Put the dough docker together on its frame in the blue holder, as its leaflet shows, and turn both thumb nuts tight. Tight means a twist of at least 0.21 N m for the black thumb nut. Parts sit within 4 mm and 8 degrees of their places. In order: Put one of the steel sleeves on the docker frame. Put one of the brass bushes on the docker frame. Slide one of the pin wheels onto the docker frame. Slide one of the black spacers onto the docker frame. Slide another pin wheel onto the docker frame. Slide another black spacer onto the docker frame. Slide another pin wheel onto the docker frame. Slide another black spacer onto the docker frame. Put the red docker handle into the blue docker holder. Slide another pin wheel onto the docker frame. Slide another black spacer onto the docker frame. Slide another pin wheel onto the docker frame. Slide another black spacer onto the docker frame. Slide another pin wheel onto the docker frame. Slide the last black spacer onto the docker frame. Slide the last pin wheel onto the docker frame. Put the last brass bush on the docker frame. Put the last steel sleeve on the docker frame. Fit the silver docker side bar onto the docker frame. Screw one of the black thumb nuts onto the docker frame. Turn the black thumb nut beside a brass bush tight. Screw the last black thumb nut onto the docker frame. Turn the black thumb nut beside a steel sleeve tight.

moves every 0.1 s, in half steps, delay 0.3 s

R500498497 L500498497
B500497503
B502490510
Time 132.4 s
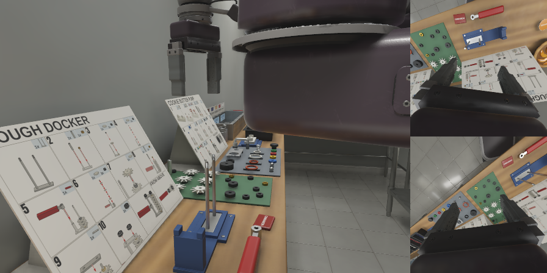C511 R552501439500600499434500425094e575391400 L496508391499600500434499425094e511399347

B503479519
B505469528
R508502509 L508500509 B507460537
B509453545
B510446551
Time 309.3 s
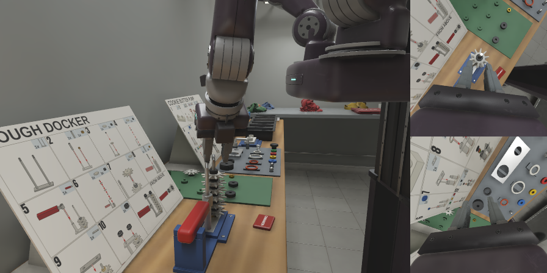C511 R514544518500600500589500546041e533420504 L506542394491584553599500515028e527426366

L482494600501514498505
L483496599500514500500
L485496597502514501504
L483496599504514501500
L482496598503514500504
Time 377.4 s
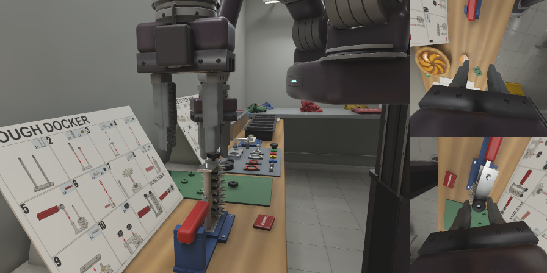C511 R505544402500600500405500468037e532425424 L496520326500600500596500473042e531407350

R503498502500392500500
R503498502502392501500
R502498501502390501500
R502498501500392500500
R502500501500392500500
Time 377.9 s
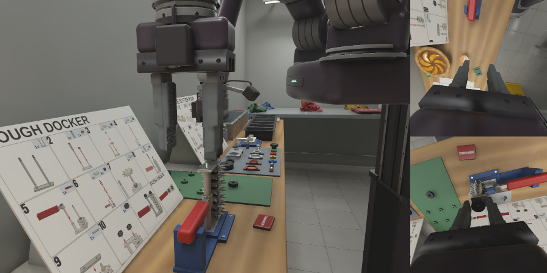C511 R505544402500600500480500402037e532425424 L496520326500600500596500473042e531407350

R503500502500392500500
R503498502502390501500
R502496501500392503500
R502498501500392500500
R503498502500392500500
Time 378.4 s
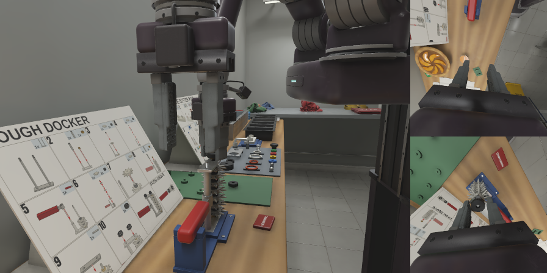C511 R505544402501600500575500434037e532426424 L496520326500600500596500473042e531407350

R503498502502390501500
R503498502502390501500
R502498501500392500500
R502498501499392502500
R503500502499392502500
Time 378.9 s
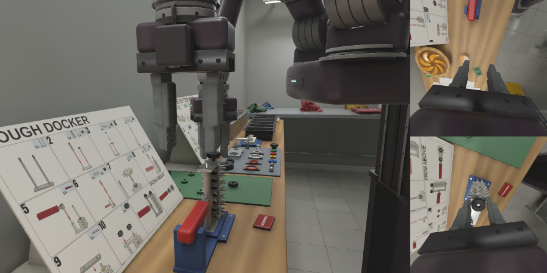C511 R505544402500600500595500532037e532425424 L496520326500600500596500473042e531407350

R503498502502392501500
R502498501502392501500
R502498501500392500500
R502498501500398500500
R502498501499438502500
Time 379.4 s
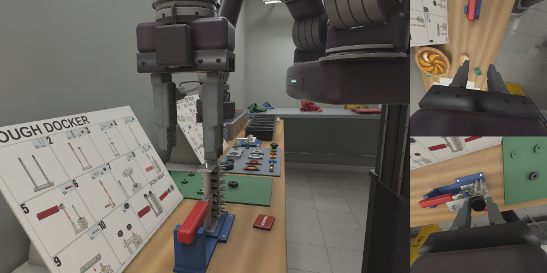C511 R505544402500600500520500598037e532426424 L496520326500600500596500473042e531407350

R503498502499480502500
hold
R502498501500500500489
hold
hold
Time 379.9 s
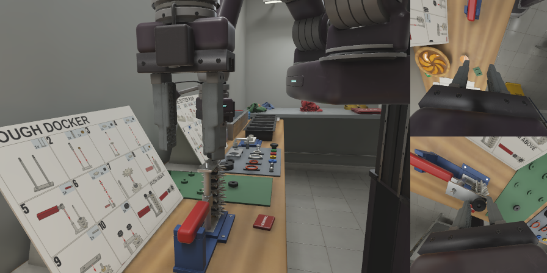C511 R505544402500600500462500592037e532425425 L496520326500600500596500473042e531407350

hold
hold
hold
R503500500500546500500
R503500500498594499500
R503500500498610499500
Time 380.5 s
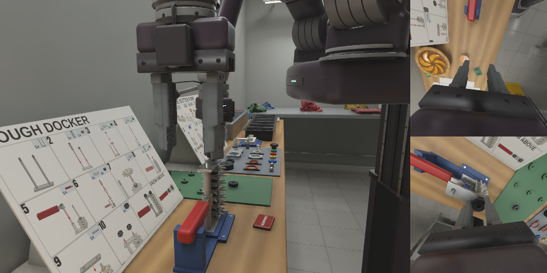C511 R505543403500600500462500592029e532425425 L496520326500600500596500473042e531407350

R503500500500610500500
R503500500500610500500
R503500500498610499500
R503498500498612499500
R503498500498612499500
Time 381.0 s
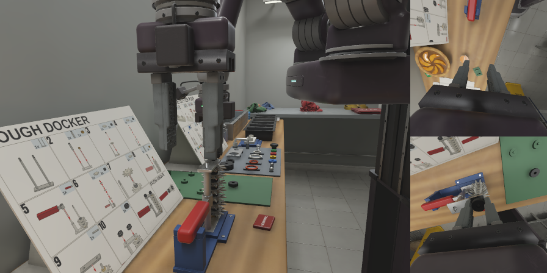C511 R505544403500600500545500589029e532426425 L496520326500600500596500473042e531407349

R503498500500610500500
R503498500500610500500
R503498500497610500500
R503498500497610500500
R503498500498610499500
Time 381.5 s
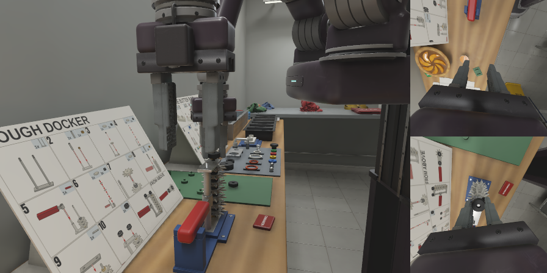C511 R505544403500600501600500505029e532426425 L496520326500600500596500473042e531407350

R503498500498610499500
R503498500498610499500
R503498500498610499500
R503498500497612500500
R503498500497610500500
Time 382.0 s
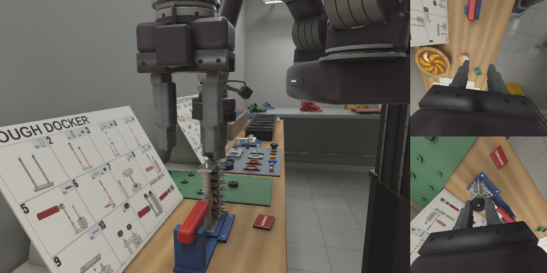C511 R505544403500600501555500416029e532426425 L496520326500600500596500473042e531407349

R503498500498610499500
R503498500498610499500
R503498500497610500500
R503498500497610500500
R503498500497610500500
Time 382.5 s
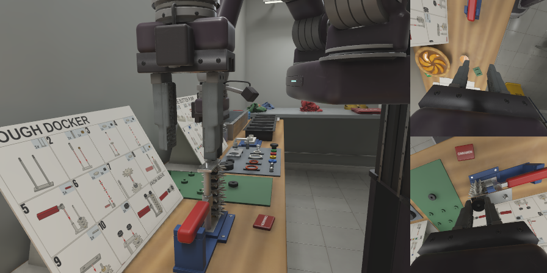C511 R505544403500600501455501411029e532426425 L496520326500600500596500473042e531407350

R503498500497610500500
R503498500498610499500
R503498500498602499500
R503498500499564502500
R503498500499524502500
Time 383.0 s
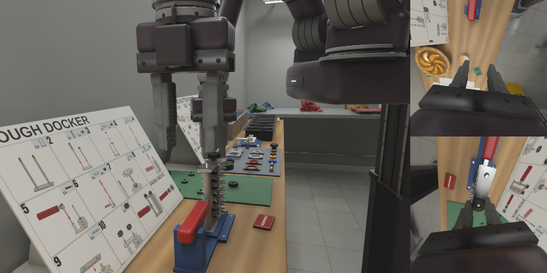C511 R505544403500600500401500484029e532426425 L496520326500600500596500473042e531407350

hold
hold
R503498500500500500508
R503500500500492500500
R503500500500454500500
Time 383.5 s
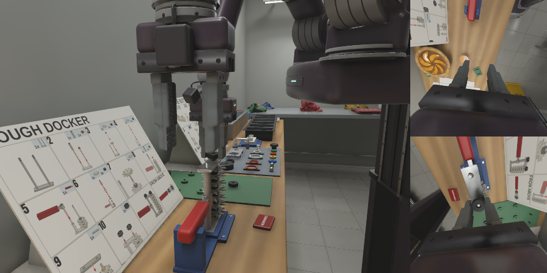C511 R505544403500600500406500533029e532426425 L496520326500600500596500473042e531407350

R503498502500412500500
R503498502500394500500
R502498504500392500500
R502498501500392500500
R502498501500390500500
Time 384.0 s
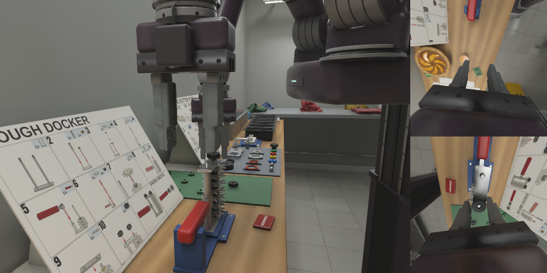C511 R505544402500600500400500499037e532426425 L496520326500600500596500473042e531407350

R503500502500390500500
R503498502500392500500
R502498501500392500500
R502498501502392501500
R503500502500392503500
